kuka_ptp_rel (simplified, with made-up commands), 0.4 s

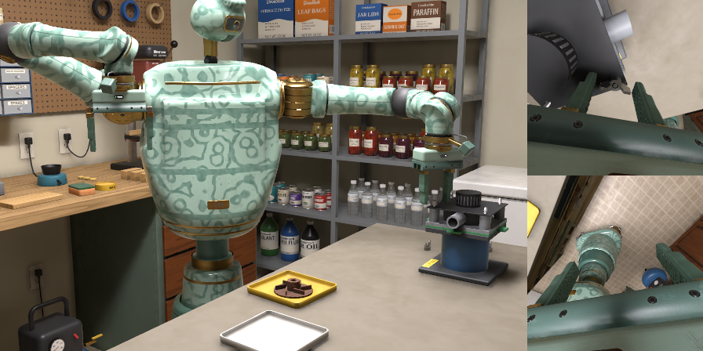R joints 145 54 -123 124 -93 100 -151, 362 -242 332, 0 0 -100, 0 -100 0, 110. L joints 84 79 -80 95 -127 109 -13, 423 488 188, -1 0 -100, 11 -99 0, 52. Torso joints 374. Base. Camera 1687 -214 493, -96 21 -18, 22 98 0

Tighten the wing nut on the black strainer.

L: PTP_REL {A1 0.65, A2 0.01, A3 0.17, A4 0.00, A5 -0.36, A6 1.12, A7 -0.57}
L: GRIP(51.9)
